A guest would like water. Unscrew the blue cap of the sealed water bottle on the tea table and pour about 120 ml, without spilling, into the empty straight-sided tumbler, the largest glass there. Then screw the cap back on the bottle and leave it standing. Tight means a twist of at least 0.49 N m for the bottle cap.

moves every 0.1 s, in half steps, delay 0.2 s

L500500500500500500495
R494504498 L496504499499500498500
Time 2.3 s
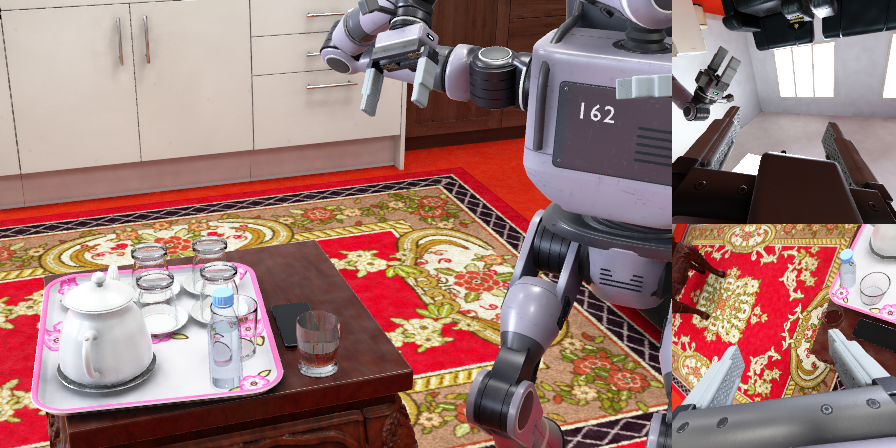C524 R524622633480573435427533560094e506619722 L601599590400507506493469405094e685659566

R486512496499498504500 L488512499495502495491
R473526493496494507500 L475526500493502488500
R459540489495490509497 L465540499490502483495
R446552486493486511500 L455552498486504476500
R434560482493484512500 L445562496483506471495
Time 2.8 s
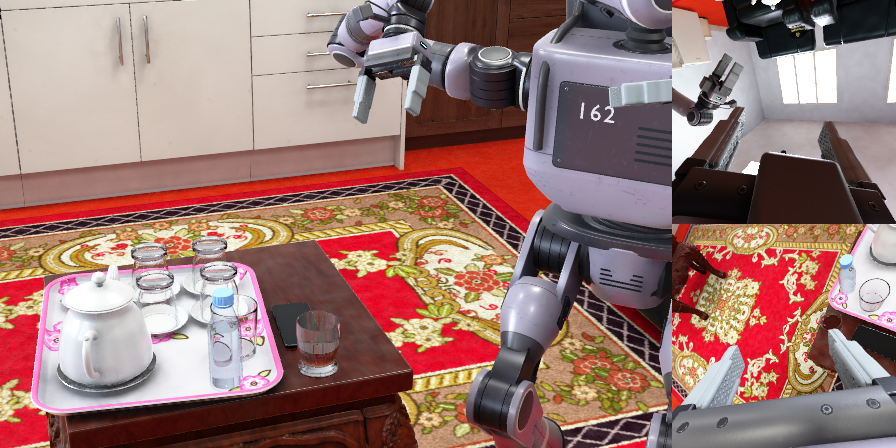C524 R519627631480571433424531556091e511617731 L597604590401515506489465407080e684657566

R428566483492484514500 L441566495479506470500
R428568483491484516497 L441568495479506470496
R428568483491484516500 L441566495480506468500
R428568483492484514500 L441566495482506468495
R429570481492482514500 L442566493481506470500
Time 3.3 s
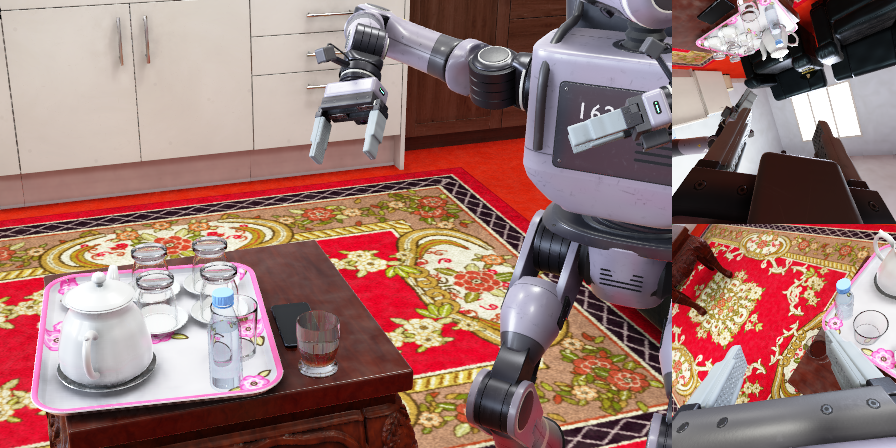C524 R501644626482564425413525542088e518614739 L581621589410543507472454416071e675651564

R430570481492482514500 L444566493479506470495
R430568481492484514500 L444564493480504468500
R430568483492484514497 L444564491480504468496
R432568484492484514500 L444564491481506470500
R432568484491484516500 L444562491481506470495
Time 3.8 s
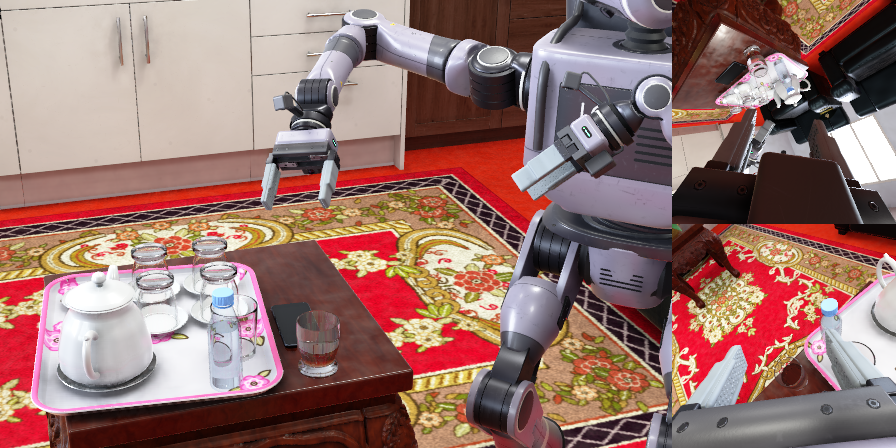C524 R482662621488556418405517525088e512618733 L565639587426568501454450427057e661644564

R434566482491484516500 L446560492481506470500
R438562483494484515500 L448556492481506472500
R444558485494484513500 L452552493482504474500
R448554486495486511500 L456546492483504477500
R454544488495488511500 L465540493487504480500
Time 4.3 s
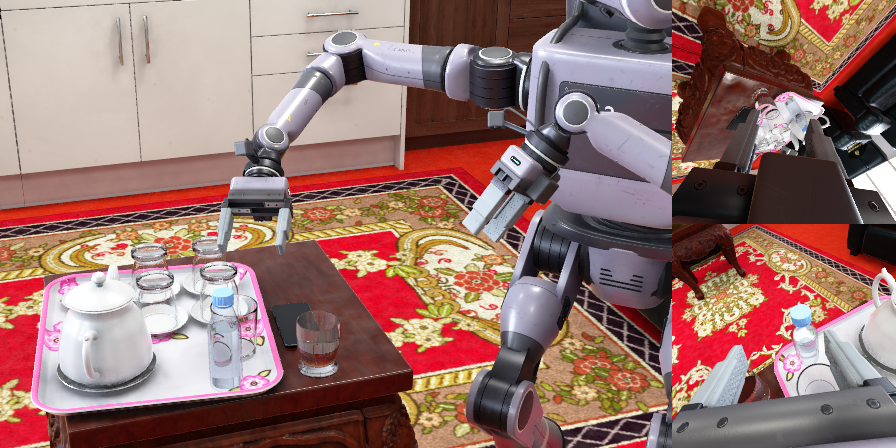C524 R465679616494548413401506510085e505626720 L551655586447584491437453438052e644636571

R467530491495492509500 L474528495492502485500
R481518495497496505500 L484516498494500492500
R492508498 L494506500497500497500
L500502500
hold
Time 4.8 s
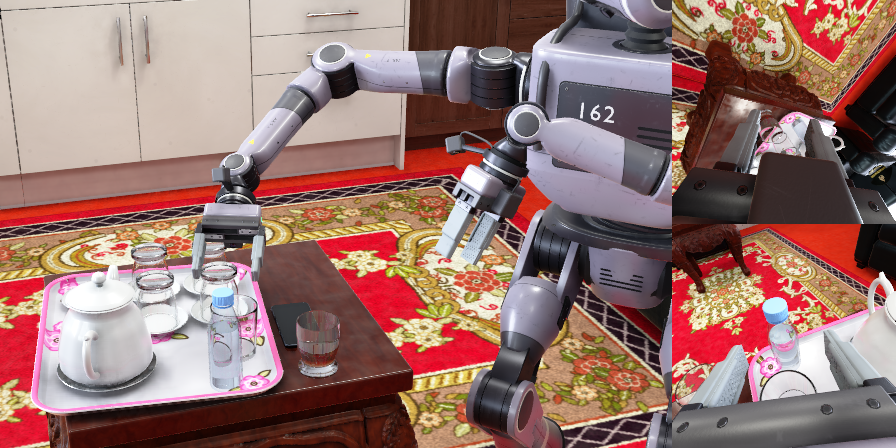C524 R457686614497545411400500504085e501628711 L544662585457589485430457443052e636633576

hold
R500506492 L498500499483536493500
R502516484 L498500499464574486500
R504528470 L501500498457588484500
R504538462 L500498500457590484500
R506544454 L500498500459590483500
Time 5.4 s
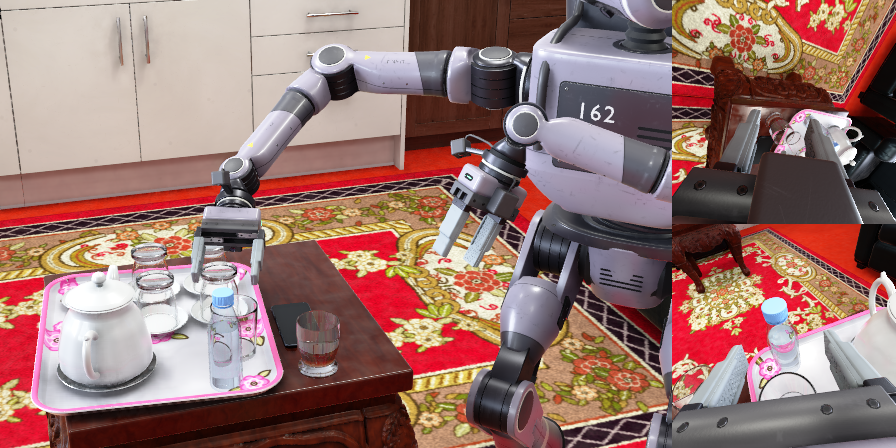C524 R457689612497545411400500504085e500629707 L544662585457589485414454478052e637630575

R506544454 L501500498457590482500
R506538456 L501500498457590484500e502490499
R502534461 L500500500457590484500
R501528465 L500500500457588484500
R500524469 L500498500457588484500
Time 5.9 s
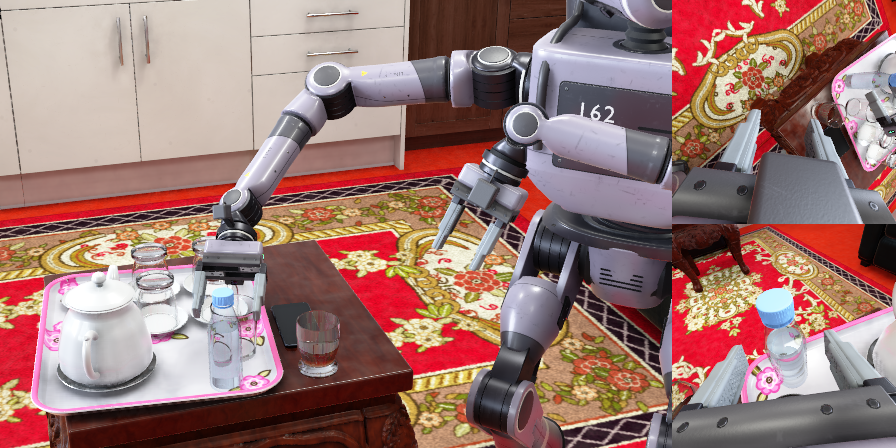C524 R459699600497545411400500504085e498636694 L544662585457589486427475564052e638626574

R500516477 L500498500457590482500
R500512485 L500500500459584485500
R500506492 L500500500473554491500
hold
hold
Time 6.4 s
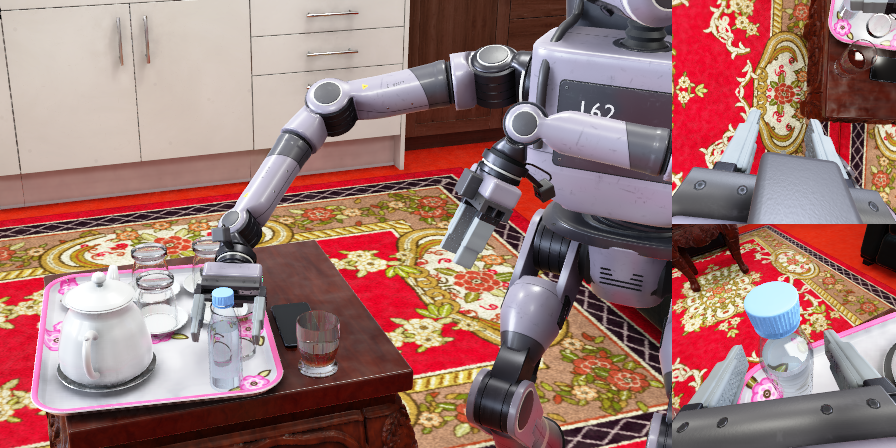C524 R459704593497545411400500504085e499639688 L544662585457589485494514599052e638621574

R500500500500500500460
R499500502500500500460
R500500500500500500460
hold
R500500500
R500500500500500500489
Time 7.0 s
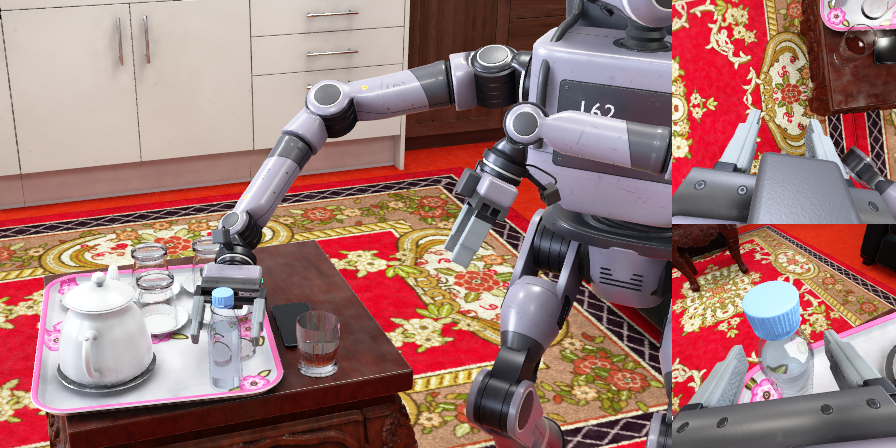C524 R459704593497545411400500504070e499639688 L544662585457589485498515599052e638621574

hold
hold
hold
R500500500500500500494
hold
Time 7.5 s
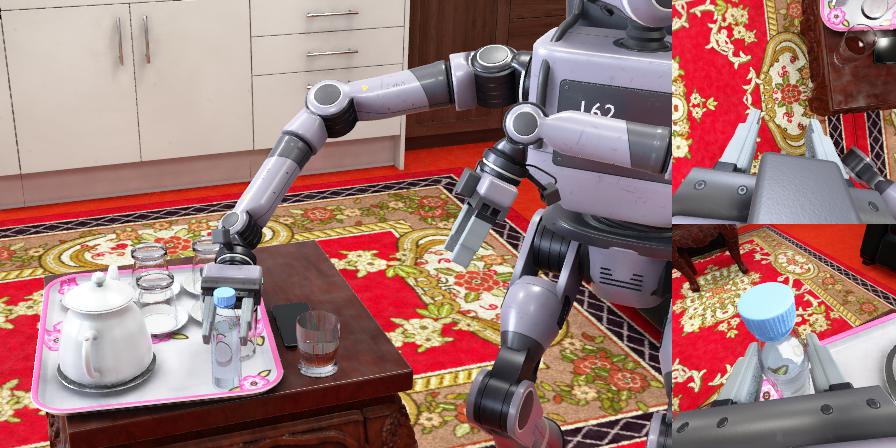C524 R458704593496545411400500504048e499639688 L544662585457589485498515599052e638621574

hold
R500496500
R502490501
R507476498
R514464495
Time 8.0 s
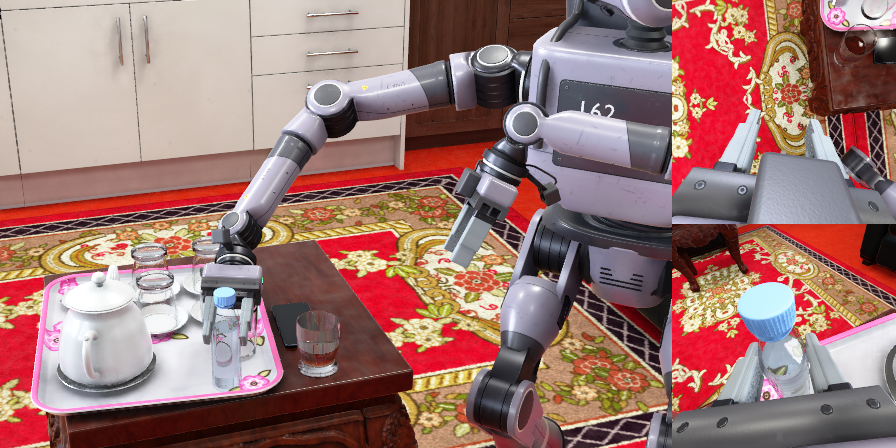C524 R459704593496545411400500504047e499639689 L544662585457589485498515599052e638621574

R529460493499496504500
R546460492498494506500
R564468486497492510500
R577476481497490512500
R586484482496486514500
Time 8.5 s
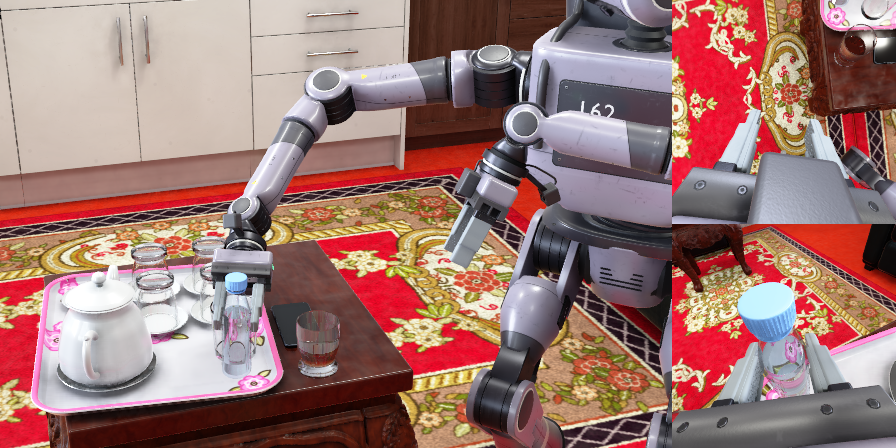C524 R466695592497544410400497502047e498633696 L544662585457589485498515599052e638621574

R588488480498486516500
R590492481497486518500
R592490481497486518500
R591490483497486518500
R591490479498484516500
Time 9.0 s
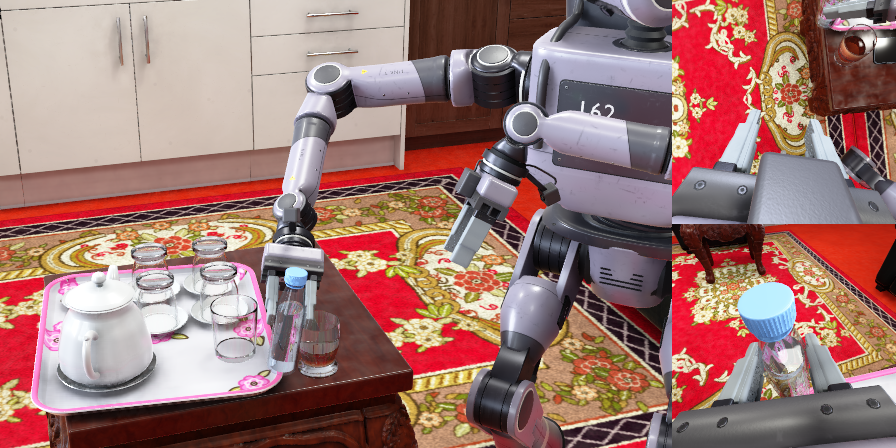C524 R490692587501542409402482490047e499636700 L544662585457589485498515599052e638621574

R591492479496484515500
R591490479495486517500e505532491
R592492481497486518500e504530485
R590492481498486516500
R581490482498488514500
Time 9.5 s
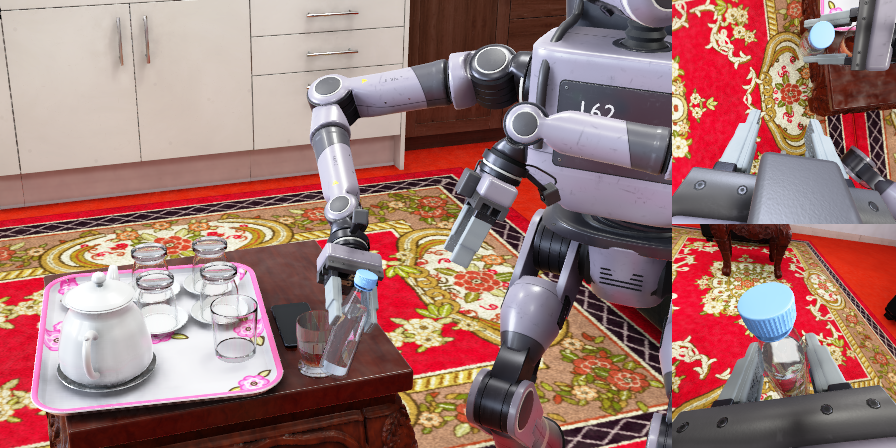C524 R514689581506540409408466479047e500642698 L544662585457589485498515599052e638621574

R570492486499490512500
R550494491497492510500
R533498494498494506500
R515498498
hold
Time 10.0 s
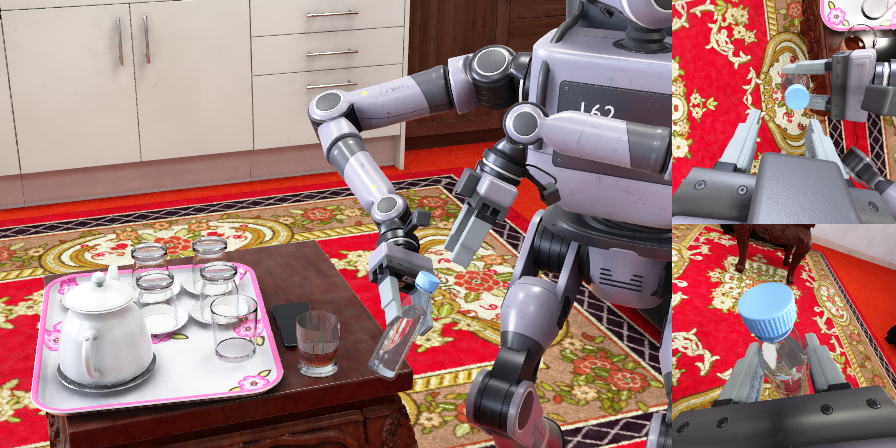C524 R532688578510540409415455471047e501646692 L544662585457589485498515599052e638621574

hold
hold
R498500499499500502500 L495508503498502499497
L490516506498504499500
L481528507497508497500
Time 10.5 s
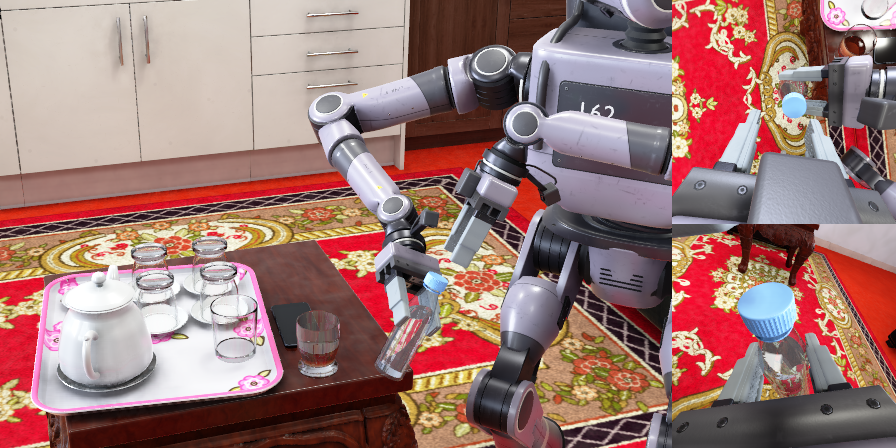C524 R533688578511540409416455470047e500646692 L544662585457589485498515599052e638621574

R502498501 L478536506497510497500
L476540504496508499500
L481538501
L485528500498502499500
L492518500
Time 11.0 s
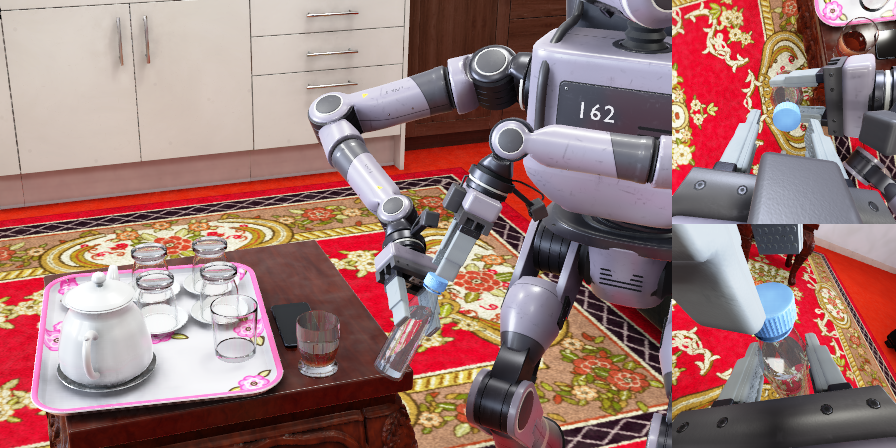C524 R533688578510540409416454470047e500646692 L539670587457589486505518598052e633626578

L496508499
hold
hold
L500498500499500502460
L500498500499500502460
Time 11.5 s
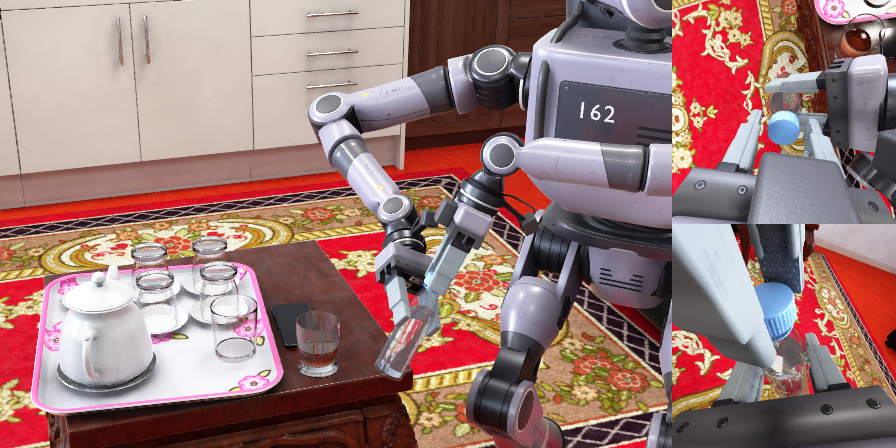C524 R533688577511540409416454470047e500646692 L537674586457589486505518598049e632627579

L500500500500500500490
L500500500500500500490
L500500500500500500490
hold
hold
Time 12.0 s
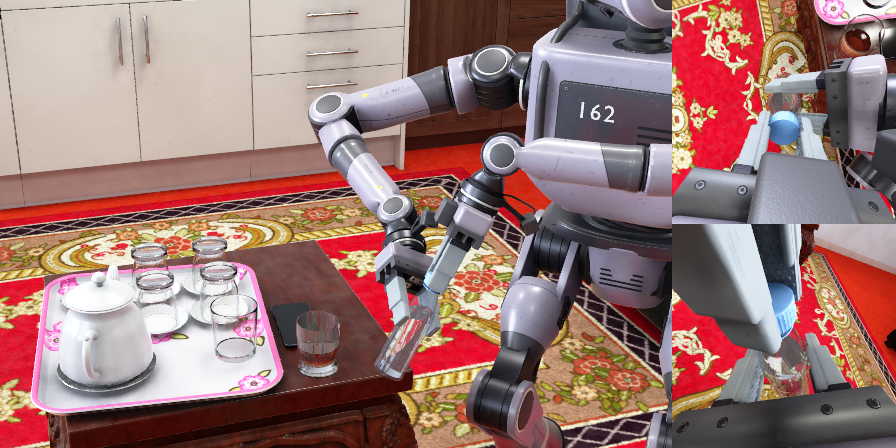C524 R533688577510540409416454470047e500646692 L537674587457589485505518598032e632627579

hold
hold
hold
R500498500498502499500 L500498500505488503500
L500498500513474506500
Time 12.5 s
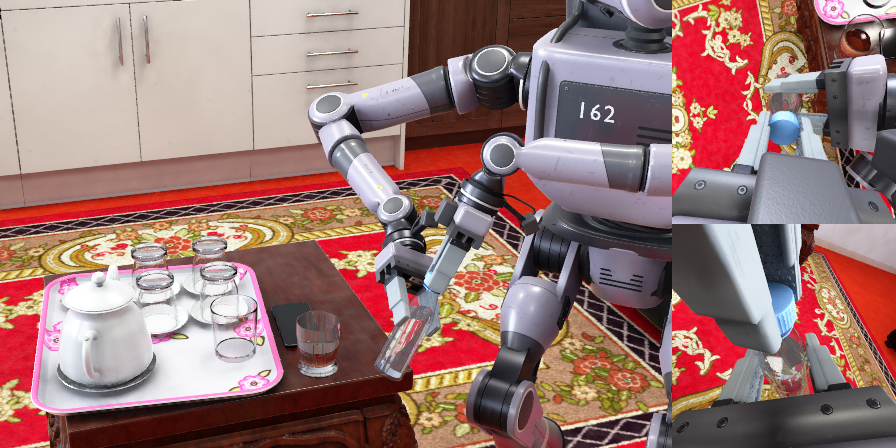C524 R533688577510540409416454470047e500646692 L537674587457589486505518598032e632627579

R498498499496508499500 L501498498525450509500
R496498499494514498500 L499498498534430513500e499518502
R496498499492516498500 L500500500541414517500
R496500499492516498500 L500500500545404518500
R498500499492514498500 L500500500547402519500
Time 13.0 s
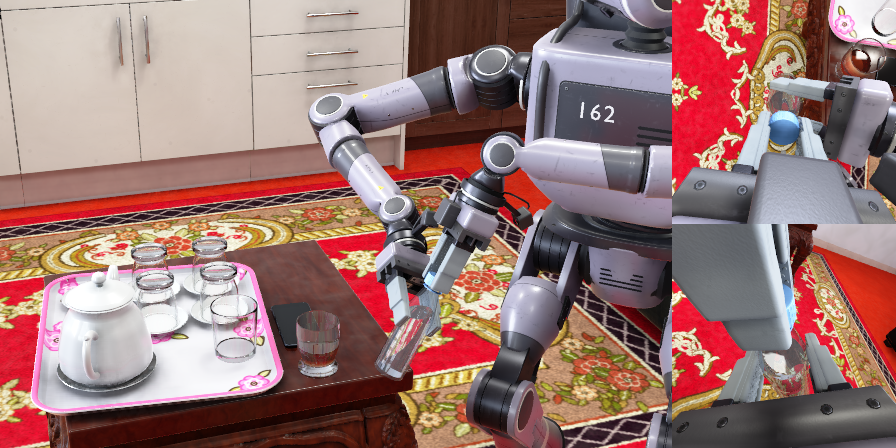C524 R533688578507539408415455474047e501649692 L537674587457589486468500595032e632630579

R498498501494512498500 L500500500547402519500
R500498500495512497500 L502498501545404518500
R500498500495512497500 L502498501545404518500
R498500501496512499500 L500500500545402518500
R498500501496512499500 L500500500545402518500e498526508
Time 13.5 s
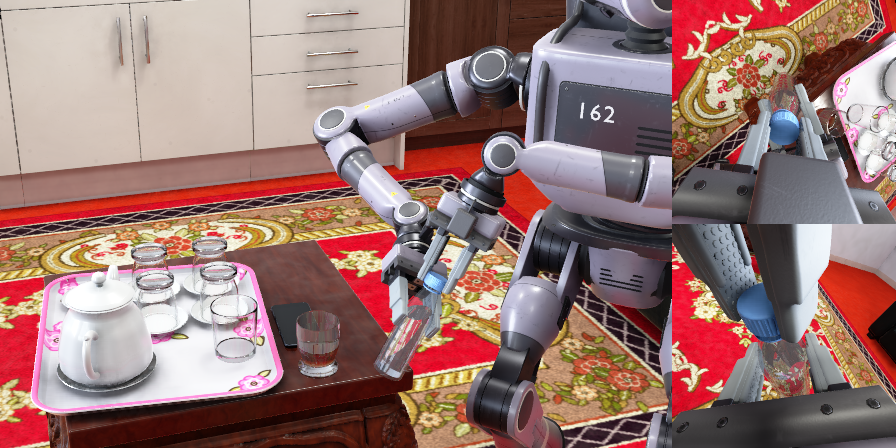C524 R533687577497532405411455487047e504655693 L538673586457589486411462526032e632634580

R498500499496512499500 L500500500545404518500
R498500499496514499500 L500500500545404518500
R498498501496514499500 L500500500545402518500
R499498502496512499500 L501500502545402516500
R498498501496512499500 L500500500545402516500
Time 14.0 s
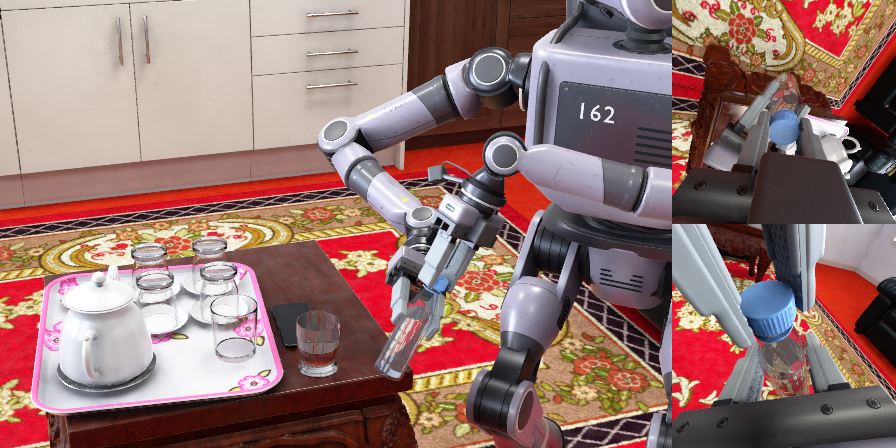C524 R532687577487528405410457500047e506660692 L538673586457589486437459434032e632640582

R498498499496514499500 L500500500545402516500
R498498499496514501500 L500500500545402516500e496508507
R498498501496512501500 L500500500543404516500e500496500
R499498502496512501500 L500500500543404516500
R500500500496512501500 L502500499545402516500e501496498
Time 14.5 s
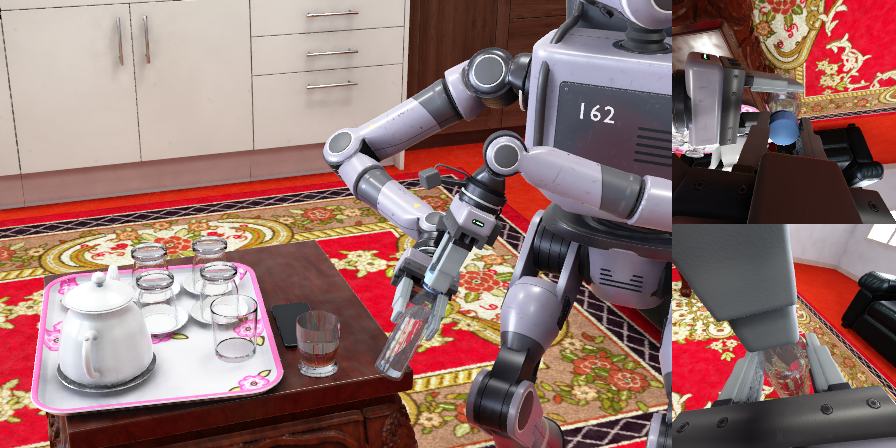C524 R532687577477524406410459512047e509664691 L538673587456589486520495402032e631643583

R500500500496512501500 L502500499545402516500
R498498501496514501500 L500500500545402516500e498496501
R499500502494514500500 L499498502545402516500
R499498502496512501500 L502496501545402516500e498498501
R499500502496512501500 L502496501547402517500e499492498
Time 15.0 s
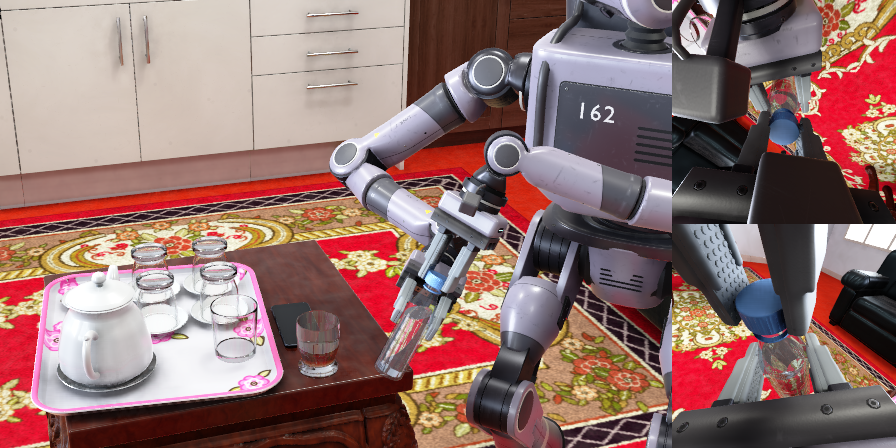C524 R531687577467519408411462524047e512669690 L538673587456589486585535460032e631644584

R498500501496512501500 L502496501547404517500e499490496
R499502502496512501500 L502496501545404516500
R498500501496512501500 L502494501545406516500e497502503
R498500501496512501500 L502494501540418515500
R498502499498510501500 L502494501530434510500
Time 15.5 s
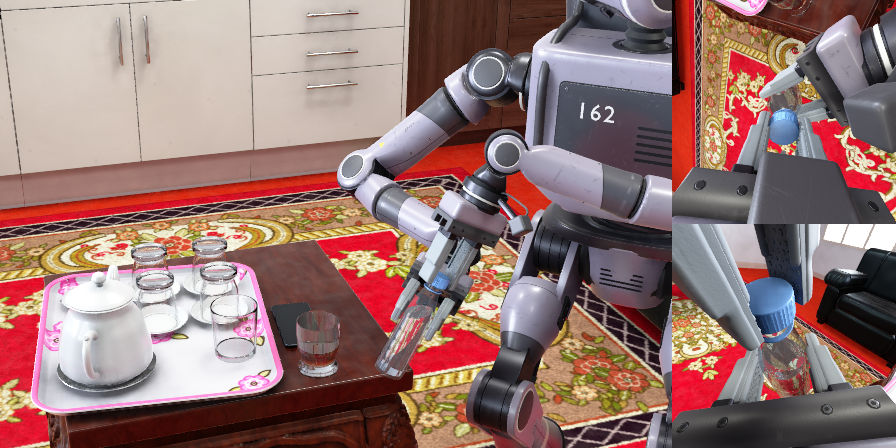C524 R531686578458516411413464535047e516674688 L538672587457589486572544554032e631644584

L502498501517462505500
R500498500498500499500
hold
hold
L503494503
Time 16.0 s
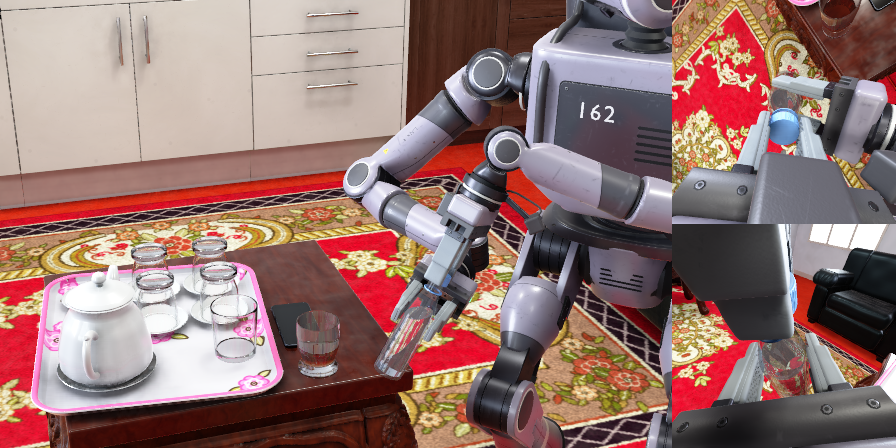C524 R531687578453514413415465540047e517675687 L538671587457589485541534584032e631645585

L507484504
L513472506
R500498500498500499500 L515466506
R496498501497502497500 L514470504
R488500505495506495500 L510478503
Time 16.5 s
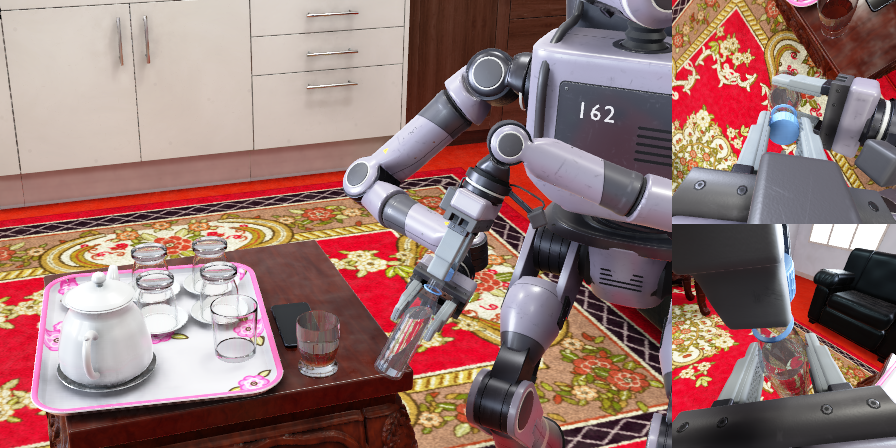C524 R531687578453514413415465540047e517675687 L540667588457589485542534584032e632643583

R480500507495510488500 L506490502
R472498511492514483500
R463498513489518478500 L500500500
R459500516488522474500
R456500517488524474500
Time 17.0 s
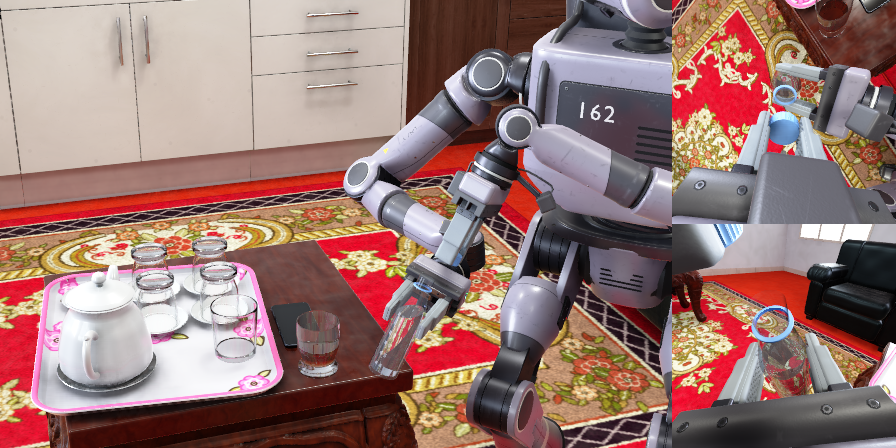C524 R526687579448514416416477548047e518676688 L542664588457589485542534584032e632642582

R459500516488524474500
R459500516488522474500
R458500518489522472500
R456500517488522474500
R458500518488524474500
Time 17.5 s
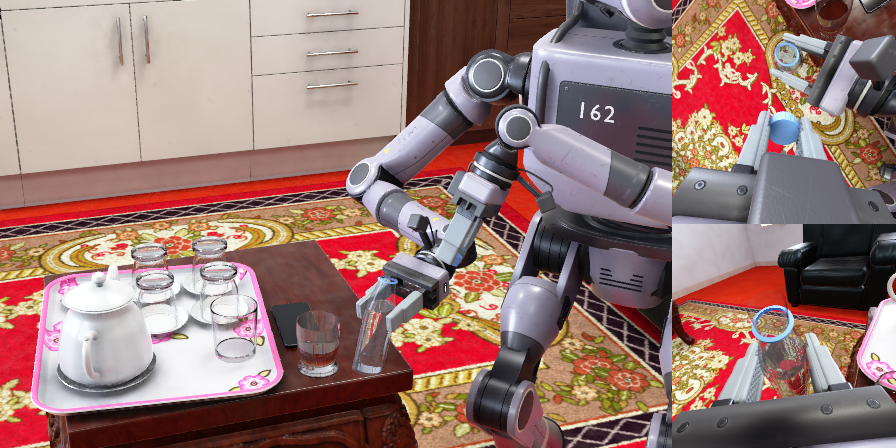C524 R514687584436521426425503566047e519677690 L542664588457589485542534584032e632642583

R458502518488524474500
R459502516488522474500
R459502516488522474500
R460500516486524474500
R460500516487524472500
